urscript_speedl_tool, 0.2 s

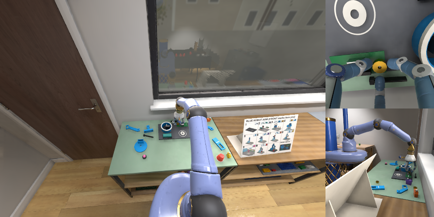R 141 771 665, 1 100 1, -84 0 55, 30, tips 0 -23 146, 20 12 147, -20 12 147. Base. Camera 1623, 0 66 75, 100 0 0

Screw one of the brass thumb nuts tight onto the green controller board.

speedl(in_tool([0.002, -0.002, 0.030, -0.04, -0.02, -0.01]), a=5)
rq_move(201)
set_thumb([0.000, 0.000, 0.000])
set_index([0.000, 0.000, 0.000])
set_middle([0.000, 0.000, 0.000])
set_base([0.000, 0.000, 0.00])
